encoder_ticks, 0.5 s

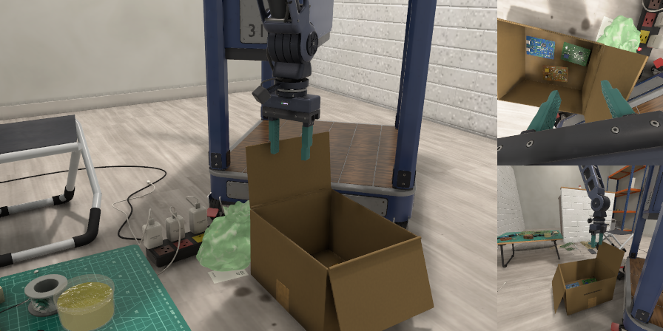R joints -1 91 8 115 18 -27 3, 501 2 309, 0 0 -100, -32 -95 0, 64. Camera 1431 196 633, -89 -27 -35, -29 96 -1
2038,3085,2144,3354,2257,1737,2079,64

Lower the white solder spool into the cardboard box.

2031,3025,2073,3257,2137,1901,1958,64
